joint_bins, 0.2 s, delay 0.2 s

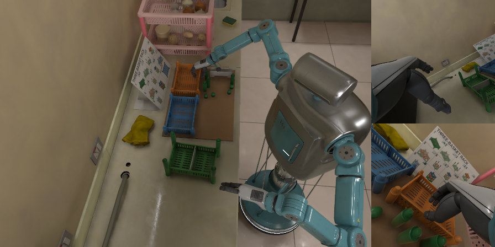R joints 84 113 -112 97 64 -17 32, 292 -668 99, 12 -6 -99, 88 -45 13, 26, tips 15 26 124, 21 67 126, 4 67 125. L joints 57 56 -23 113 88 -65 17, 483 201 395, 18 -50 -84, -79 44 -43, 96, tips 16 13 123, 21 -104 125, 4 -107 125. Torso joints 415. Base. Camera 749 546 1418, -16 -56 -81, -93 35 -6

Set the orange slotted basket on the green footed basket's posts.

128 128 128 128 128 128 128 69 128 128 128 128 128 128 128 128 128 128 128 128 128 128 128 128 255 128 128 128 128 128 128 128 128 128 128 128 128 128
